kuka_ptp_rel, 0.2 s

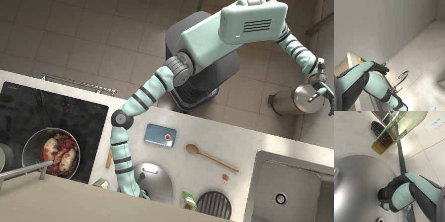R joints 27 93 -20 64 124 -69 -16, 473 -655 54, -8 -15 -99, 98 16 -10, 23, tips 14 20 104, 18 56 105, 4 56 105. L joints 18 37 6 130 53 -37 107, 511 209 216, 43 -89 17, -89 -44 -7, 81, tips 13 10 103, 18 -89 104, 3 -89 105. Torso joints 219. Base. Camera 263 -399 1046, -8 5 -100, 51 86 0

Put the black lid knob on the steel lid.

R: PTP_REL {A1 0.29, A2 1.67, A3 -2.63, A4 3.07, A5 -5.06, A6 3.29, A7 11.08}
R: GRIP(7.7)
R: SET_thumb({thumb_x -0.6, thumb_y 2.9, thumb_z -0.9})
R: SET_index({index_x -0.2, index_y -2.4, index_z 0.0})
R: SET_middle({middle_x -0.2, middle_y -1.2, middle_z -0.6})
L: PTP_REL {A1 0.06, A2 -0.02, A3 -0.05, A4 -0.07, A5 -0.03, A6 -0.01, A7 -0.01}
